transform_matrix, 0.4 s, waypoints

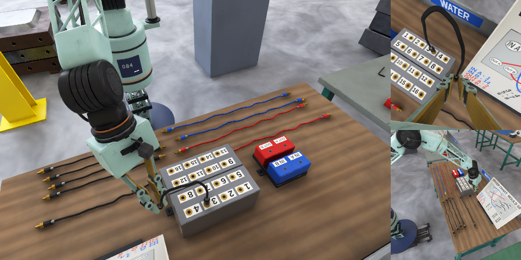R 1056 -114 146, 29 12 -95, 40 -92 1, 14. Base. Camera 1355 -116 721, -63 26 -73, 41 91 -3
matrix: 0.868 0.402 0.292 1.056 0.384 -0.915 0.120 -0.114 0.316 0.008 -0.949 0.146; gripper: 0.014
base: 0.000 0.000 0.000

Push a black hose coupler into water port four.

matrix: 0.737 0.475 0.481 1.083 0.400 -0.880 0.255 -0.068 0.544 0.005 -0.839 0.182; gripper: 0.000
